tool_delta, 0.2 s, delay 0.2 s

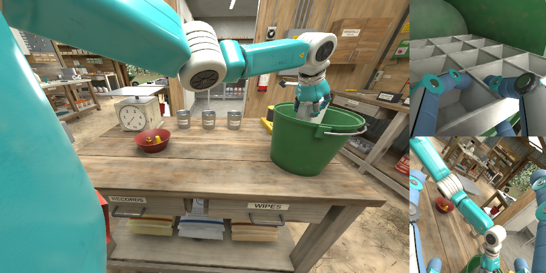R 334 -179 78, -77 7 64, 64 9 76, 126, tips 0 -73 123, 72 0 123, 0 72 123, -72 0 123. L 368 149 456, 49 83 28, 11 -37 92, 18, tips 0 17 121, 19 0 123, 0 -14 123, -15 0 122. Camera 375, 0 48 88, 100 0 0

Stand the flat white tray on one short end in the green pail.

R500500500500500500500 L511490521500500500485t500488494i469495478m503532474r524495485
